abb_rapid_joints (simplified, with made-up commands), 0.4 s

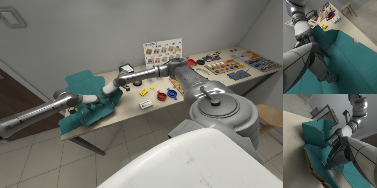R joints 57 51 -72 101 92 -27 -54, 653 -84 43, 36 22 -91, -11 98 19, 0, tips 18 42 122, 19 61 123, 7 49 68, -11 46 60. L joints 67 40 -82 96 87 -39 -28, 621 16 18, 7 0 -100, 0 100 0, 46, tips 12 -10 134, 17 -96 135, 7 -47 80, -11 -43 71. Torso joints 733. Base. Camera 119 -45 627, 54 -36 -76, -56 -83 0
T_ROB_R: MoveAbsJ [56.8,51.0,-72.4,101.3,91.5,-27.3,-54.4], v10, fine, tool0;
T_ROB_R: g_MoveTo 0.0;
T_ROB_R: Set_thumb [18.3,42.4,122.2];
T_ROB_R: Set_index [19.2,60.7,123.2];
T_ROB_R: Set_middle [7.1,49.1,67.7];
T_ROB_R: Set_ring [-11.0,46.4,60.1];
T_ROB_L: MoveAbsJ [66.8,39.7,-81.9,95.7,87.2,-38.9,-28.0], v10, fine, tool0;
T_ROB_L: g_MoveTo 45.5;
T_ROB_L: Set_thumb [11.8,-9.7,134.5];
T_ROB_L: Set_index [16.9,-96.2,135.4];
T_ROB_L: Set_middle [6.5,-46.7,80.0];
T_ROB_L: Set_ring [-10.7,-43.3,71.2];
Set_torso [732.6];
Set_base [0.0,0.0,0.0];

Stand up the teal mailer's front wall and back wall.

T_ROB_R: MoveAbsJ [58.8,53.3,-71.3,105.0,90.5,-28.7,-49.4], v100, fine, tool0;
T_ROB_R: g_MoveTo 15.4;
T_ROB_R: Set_thumb [15.8,27.3,122.1];
T_ROB_R: Set_index [16.9,74.7,123.3];
T_ROB_R: Set_middle [7.1,46.8,76.4];
T_ROB_R: Set_ring [-11.0,45.4,66.1];
T_ROB_L: MoveAbsJ [69.7,44.5,-78.9,100.2,89.9,-42.4,-24.6], v150, fine, tool0;
T_ROB_L: g_MoveTo 47.9;
T_ROB_L: Set_thumb [11.3,-6.3,134.4];
T_ROB_L: Set_index [16.3,-96.1,135.8];
T_ROB_L: Set_middle [6.5,-46.9,79.3];
T_ROB_L: Set_ring [-10.7,-43.3,71.3];
